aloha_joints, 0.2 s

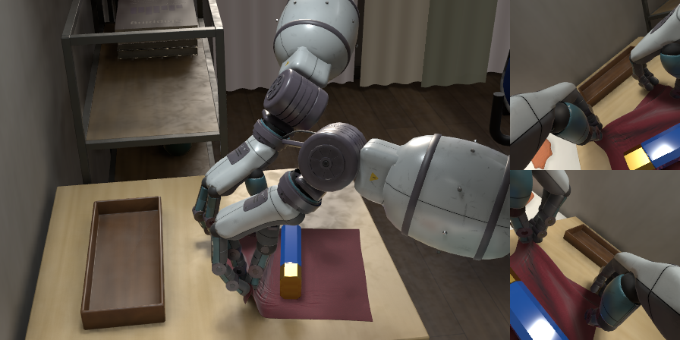R joints 92 2 -110 75 43 -53 79, 728 252 33, 0 0 -100, 95 32 0, 35, tips 21 30 153, 30 86 155, 6 85 155. L joints 29 49 -16 101 36 -63 23, 694 432 70, 3 1 -100, -100 -3 -3, 0, tips 22 -50 155, 30 -66 156, 6 -61 155. Torso joints 534. Camera 615 1312 757, 6 -87 -49, -100 -6 -2
[0.506, 0.851, -0.284, 1.762, 0.628, -1.098, 0.409, 0.00, 0.022, -0.050, 0.155, 0.030, -0.066, 0.156, 0.006, -0.061, 0.155, 1.607, 0.029, -1.922, 1.304, 0.748, -0.925, 1.375, 0.30, 0.021, 0.030, 0.153, 0.030, 0.086, 0.155, 0.006, 0.085, 0.155, 0.534]

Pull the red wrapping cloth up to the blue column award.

[0.507, 0.852, -0.283, 1.763, 0.629, -1.098, 0.409, 0.00, 0.023, -0.069, 0.148, 0.029, -0.054, 0.151, 0.006, -0.056, 0.152, 1.600, 0.021, -1.938, 1.288, 0.739, -0.908, 1.388, 0.30, 0.022, 0.030, 0.153, 0.030, 0.086, 0.155, 0.006, 0.085, 0.155, 0.533]
